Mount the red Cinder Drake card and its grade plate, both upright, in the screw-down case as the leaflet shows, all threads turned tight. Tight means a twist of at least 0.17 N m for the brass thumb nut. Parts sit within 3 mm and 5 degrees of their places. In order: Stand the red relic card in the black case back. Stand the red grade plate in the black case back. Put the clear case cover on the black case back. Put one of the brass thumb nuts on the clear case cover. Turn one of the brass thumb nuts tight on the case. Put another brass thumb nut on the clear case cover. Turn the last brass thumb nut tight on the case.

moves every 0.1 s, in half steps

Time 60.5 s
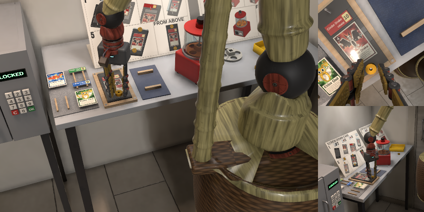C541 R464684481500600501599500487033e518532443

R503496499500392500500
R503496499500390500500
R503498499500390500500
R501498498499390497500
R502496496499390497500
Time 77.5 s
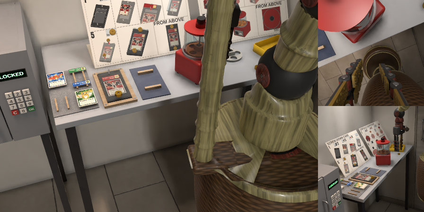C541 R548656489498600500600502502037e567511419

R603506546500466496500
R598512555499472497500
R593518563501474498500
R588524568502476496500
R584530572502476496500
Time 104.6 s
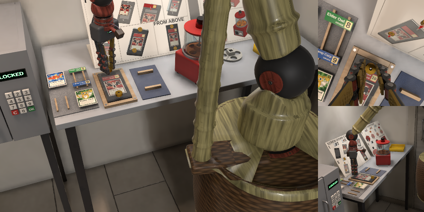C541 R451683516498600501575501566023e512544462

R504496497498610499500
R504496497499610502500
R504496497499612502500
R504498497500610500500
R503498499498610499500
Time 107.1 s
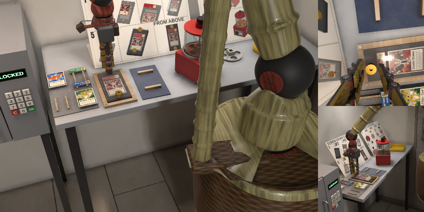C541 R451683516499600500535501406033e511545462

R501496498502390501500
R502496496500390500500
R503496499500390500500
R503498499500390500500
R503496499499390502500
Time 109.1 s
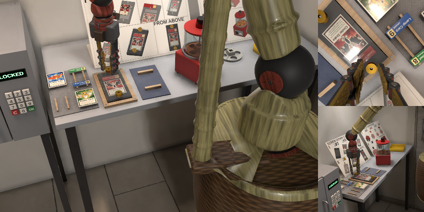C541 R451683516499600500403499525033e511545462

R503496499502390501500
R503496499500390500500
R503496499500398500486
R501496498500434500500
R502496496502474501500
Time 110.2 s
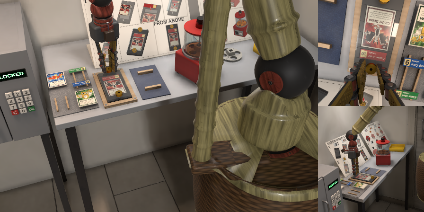C541 R451683516499600501416500446023e511545462

R504496500500546500500
R504496500498592499500
R504496500498610499500
R504496500498610499500
R504496500500610500500
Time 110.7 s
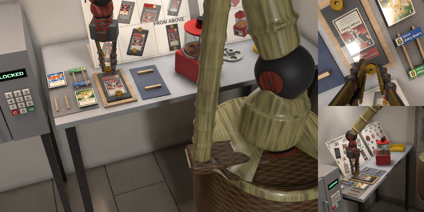C541 R451683516499600500401499516023e511545462

R504496500501612498500
R504496500499612497500
R504496500498610499500
R505496498498610499500
R505496498499612497500
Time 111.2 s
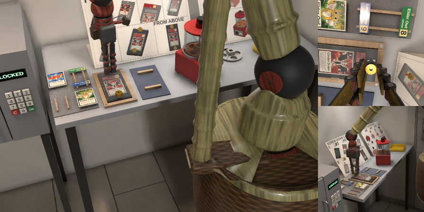C541 R451683516498600500462500593023e512545462

R505496498499612497500
R505496498499610497500
R505496498498610499500
R505496498498612499500
R505496498498612499500
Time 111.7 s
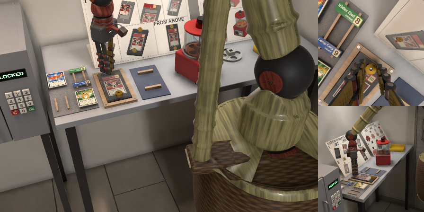C541 R451683516498600500559501581023e511545462

R505496498498612499500
R505496498498610499500
R505496498498610499500
R504496497498612499500
R504496497499612497500
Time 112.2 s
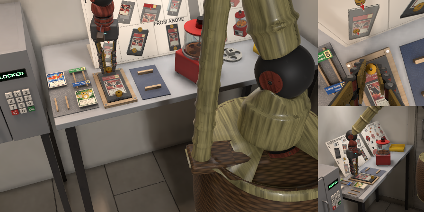C541 R451683516498600500600502491023e512545462

R504496497501610498500
R504496497500610500500
R504496497500610500500
R504496497500610500500
R504496497498610499500
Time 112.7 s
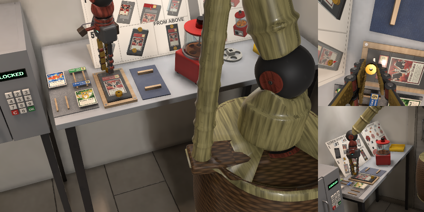C541 R451683516499600501544501410023e511545462

R503496499498610499500
R503496499498610499500
R503496499500602500510
R503496499500568500500
R503496499500530500500
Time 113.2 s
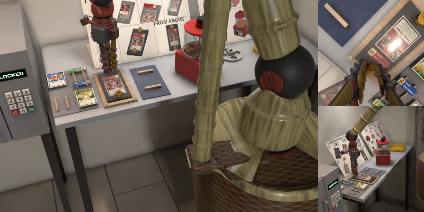C541 R451683516499600500457500410023e511545462

hold
hold
R503496499500500500500
hold
hold
hold
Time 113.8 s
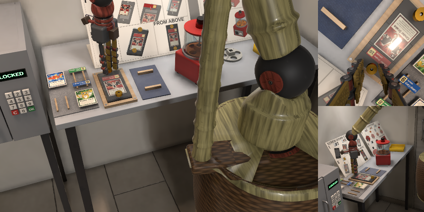C541 R452683516499600500454500411033e511545462

R502496496500454500500
R502496496502408501500
R503496499502390501500
R503496499500390500500
R503496499500390500500
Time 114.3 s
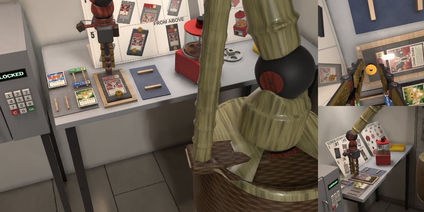C541 R451683516499600500526501403033e511545462

R503496499502390501500
R504496497502390501500
R502496496500392500500
R501496498500392500500
R503496499502390501500
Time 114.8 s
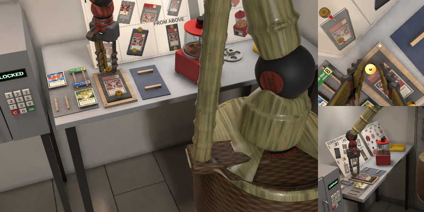C541 R451683516499600500596501472033e511545462

R503496499502390501500
R504496497500390500500
R501496498500390500500
R501496498500390500500
R503496499502390501500
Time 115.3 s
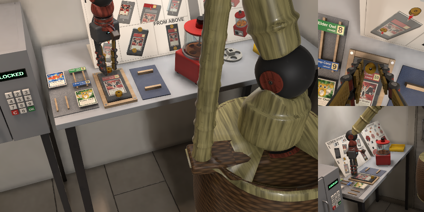C541 R451683516499600500574501567033e511545462

R503496499502390501500
R504496497502390501500
R502496496500390500500
R501496498500390500500
R503496499502390501500
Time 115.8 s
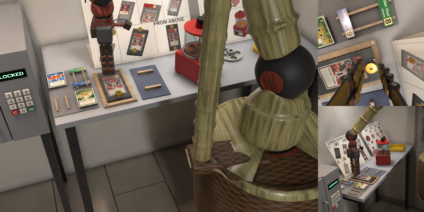C541 R451683516499600500480500598033e511545462

R503496499502390501500
R504494497502390501500
R501496498500390500500
R501496498500392500500
R501496498502392501500
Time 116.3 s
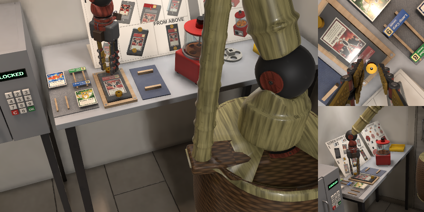C541 R451683516500600500406500534033e511545462

R503496499501390503500
R504496497502390501500
R504496497502398501467
R501496498500434500500
R503496499500472500500
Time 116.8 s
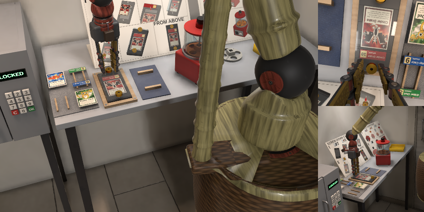C541 R451683516499600501414500448033e511545462

hold
hold
hold
hold
hold
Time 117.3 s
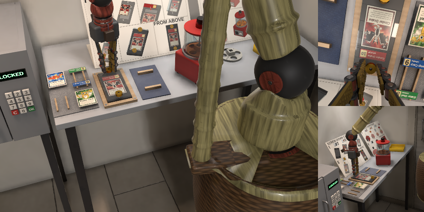C541 R451683516499600501416499446023e511545462

hold
R505496498500546500500
R505496498498590499500
R505496498498606499500
R505496498499608497500
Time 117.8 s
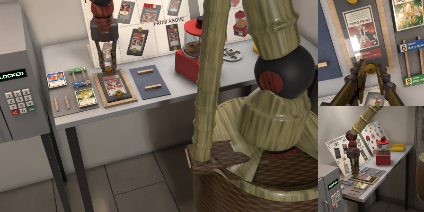C541 R451683516498600500400498494022e512545462

R505496498499610497500
R505496498498610499500
R505496498498608499500
R505496498498608499500
R505496498498610499500
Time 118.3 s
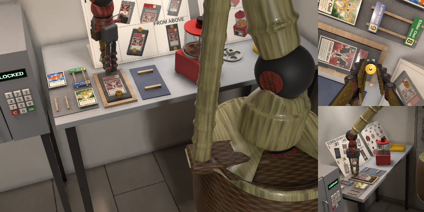C541 R451683516498600500441499580022e512545462

R505496498498610499500
R505496498498608499500
R504496497498608499500
R504496497498610499500
R504496497498610499500
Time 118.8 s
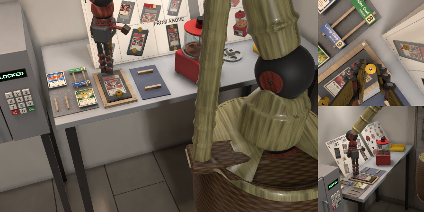C541 R451683516499600501536500593022e511545462

R504496497497608501500
R504496497497606501500
R504496497497606501500
R503496499498608499500
R503496499498608499500
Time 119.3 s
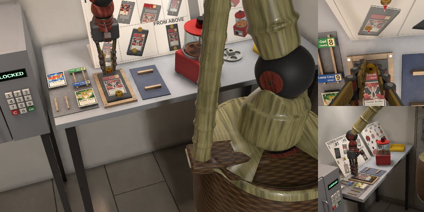C541 R451683516499600501598501520022e511545462

R503496499499602502500
R503496499499576502500
R503496499500548500500
R503496499500536500500
R503496499500532500500
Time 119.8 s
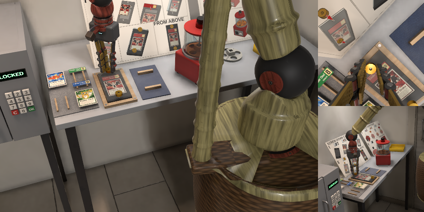C541 R451683516499600500590501457022e511545462

R503496499502532501500
R503496499502532501500
R503496499500532500500
R504496500500532500500
R504496500500534500500
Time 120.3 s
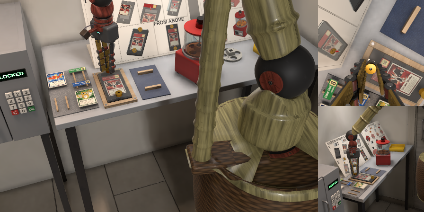C541 R451683516499600500574501432022e511545462

R504496500500532500500
R504496500500524500500
R504496500502516501500
R504496500502512501500
R504496500501512498500
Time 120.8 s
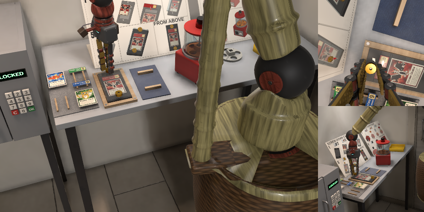C541 R451683516498600500559501419022e512545462

R504496500501512498500
R504496500500512500500
R504496500500512500500
R504496500501510498500
R504496500501510498500
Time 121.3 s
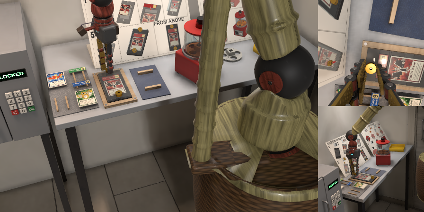C541 R451683516499600500550501414022e511545462

R504496500500512500500
R506496501502512501500
R503496499500498500500
hold
hold
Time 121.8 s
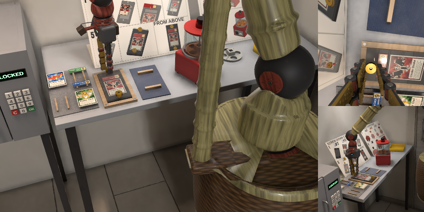C541 R451683516498600500546500411022e511545462

hold
hold
R503496499500510500500
R503496499500522500500
R503496499501520498500
hold
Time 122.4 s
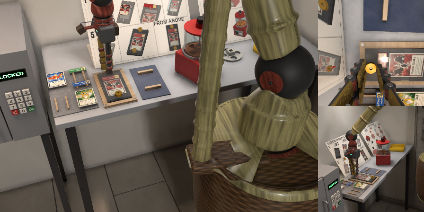C541 R451683516499600500537500407022e511545462

hold
hold
R503496499502500501523
hold
hold
hold
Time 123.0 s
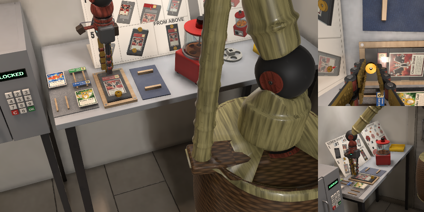C541 R451683516499600500537500407023e511545462

hold
R502496496500500500500
hold
hold
R503484499
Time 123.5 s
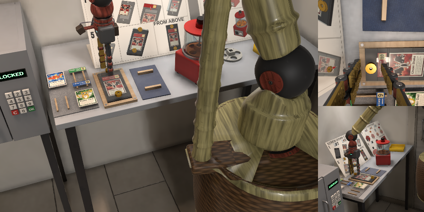C541 R451683516499600500537500407045e511545462

R503466499
R506442497
R513422489
R522410480
R535410469
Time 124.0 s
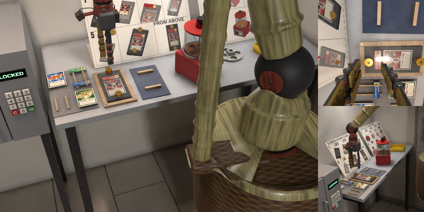C541 R453668514498600501537501407045e517536456

R543420462
R544430460
R539446464
R530462473
R517478484
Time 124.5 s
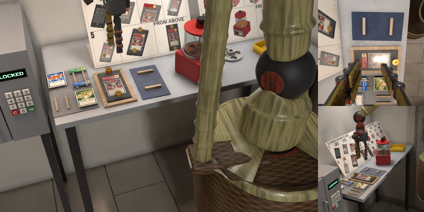C541 R463652505498600501537501407045e529524446

R508488493
hold
hold
hold
hold
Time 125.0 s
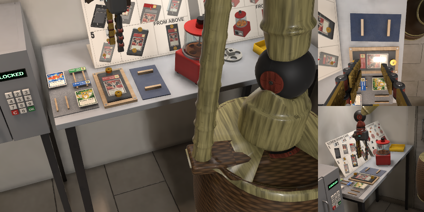C541 R464651504499600500537501407045e530523445

hold
hold
hold
hold
hold
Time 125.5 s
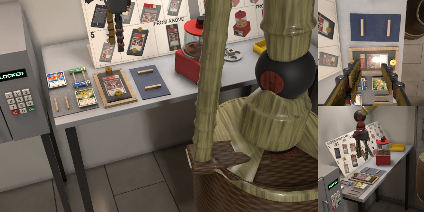C541 R464651504499600500537500407045e530523445

done
